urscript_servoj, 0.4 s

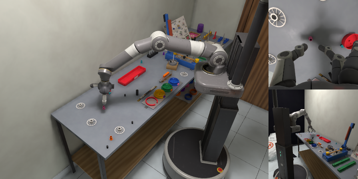R joints -13 68 0 58 -22 56 79, 791 139 893, 13 -7 -99, 23 -97 10, 36, tips 0 -31 176, 30 125 157, 0 28 178, -30 125 157. Torso joints 876. Base. Camera 355 1282 1949, 14 -77 -62, -98 -18 0
servoj([-0.2232, 1.1922, -0.0021, 1.0140, -0.3835, 0.9696, 1.3790])
rq_move(195)
set_thumb([0.000, -0.031, 0.176])
set_index([0.030, 0.125, 0.157])
set_middle([0.000, 0.028, 0.178])
set_ring([-0.030, 0.125, 0.157])
set_torso([0.876])
set_base([0.000, 0.000, 0.0000])

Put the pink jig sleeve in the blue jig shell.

servoj([-0.2116, 1.2713, 0.0257, 0.9373, -0.3970, 0.9382, 1.2979])
set_index([0.030, 0.125, 0.156])
set_base([0.000, 0.000, 0.0003])
